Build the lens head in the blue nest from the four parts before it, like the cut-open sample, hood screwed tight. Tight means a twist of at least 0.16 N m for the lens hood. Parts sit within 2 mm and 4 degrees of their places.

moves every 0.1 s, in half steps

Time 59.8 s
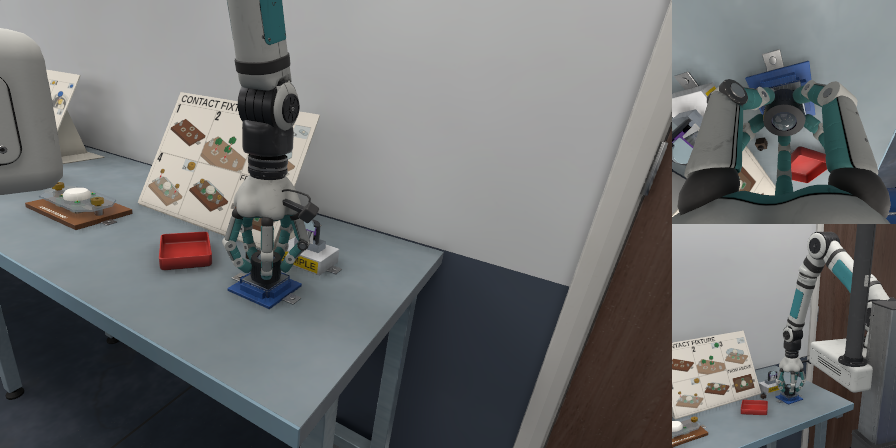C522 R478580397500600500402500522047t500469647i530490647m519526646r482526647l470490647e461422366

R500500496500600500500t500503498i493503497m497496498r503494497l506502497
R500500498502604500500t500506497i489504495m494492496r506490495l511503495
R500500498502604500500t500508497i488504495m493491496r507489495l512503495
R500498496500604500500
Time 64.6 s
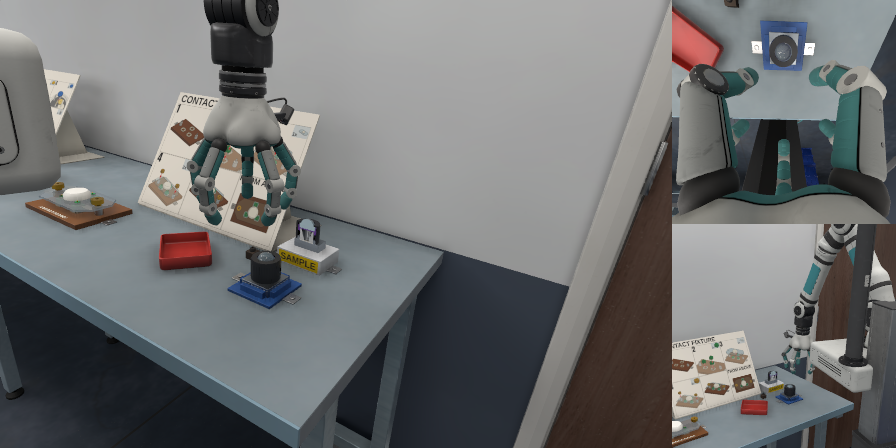C522 R471551384501600501513500401099t500442646i555482646m534546646r466546646l445482646e448398343

hold
hold
hold
hold
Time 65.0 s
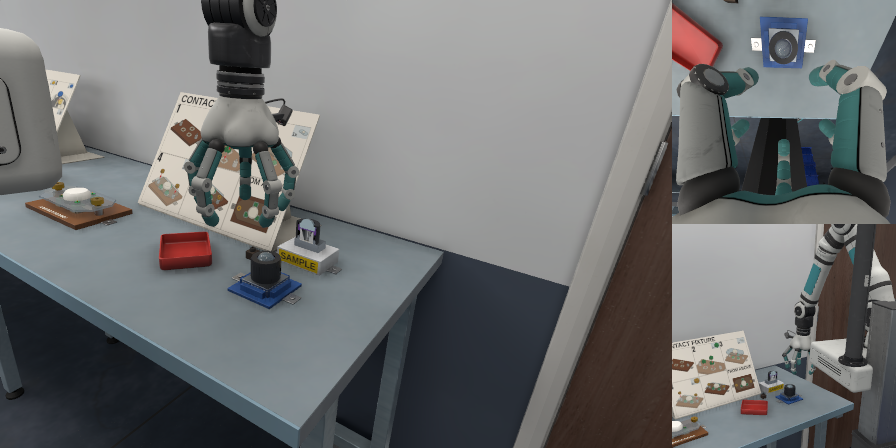C522 R470551384500600500513500401099t500442646i555482646m534546646r466546646l445482646e448397342

hold
hold
hold
hold
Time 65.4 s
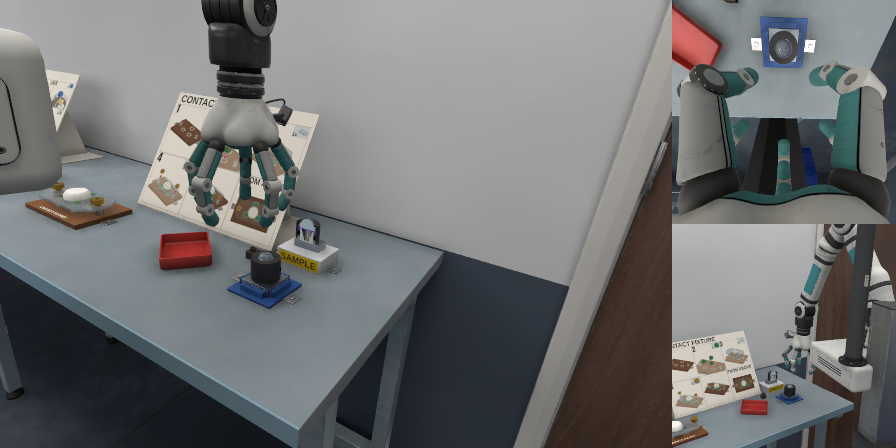C522 R470551384500600500513500401099t500442646i555482646m534546646r466546646l445482646e448397342

hold
hold
hold
hold
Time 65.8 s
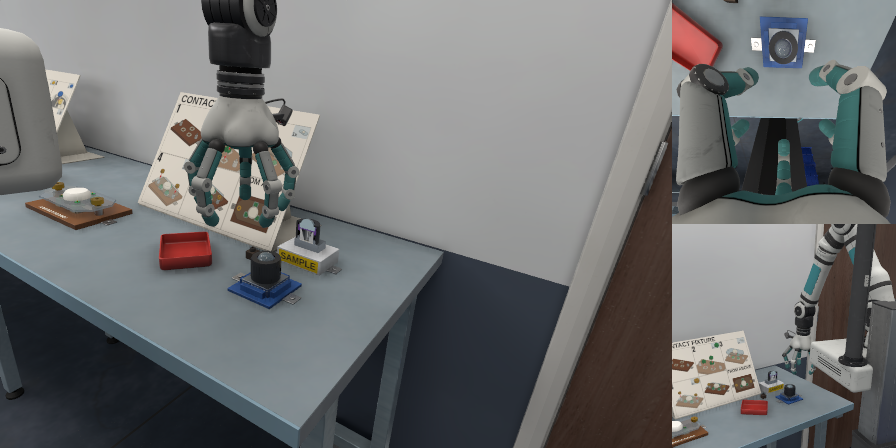C522 R470551384500600500513500401099t500442646i555482646m534546646r466546646l445482646e448397342

done
